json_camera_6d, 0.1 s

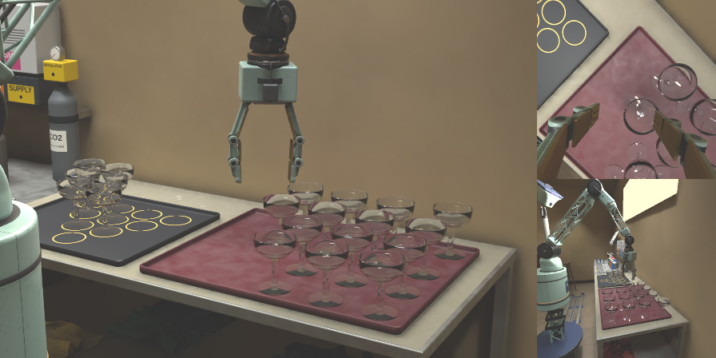R -8 -14 1930, -3 96 27, 99 -1 12, 106. Base. Camera 1459, 1 -96 -27
{"arm": {"position": [-0.008, -0.014, 1.930], "rotation": [-0.118, -0.271, 0.955, 0.993, -0.006, 0.122], "gripper": 0.106}, "base": [0.000, 0.000, 0.000]}

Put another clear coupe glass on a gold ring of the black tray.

{"arm": {"position": [0.025, 0.002, 1.927], "rotation": [-0.102, -0.265, 0.959, 0.995, -0.018, 0.100], "gripper": 0.106}, "base": [0.000, 0.000, 0.000]}
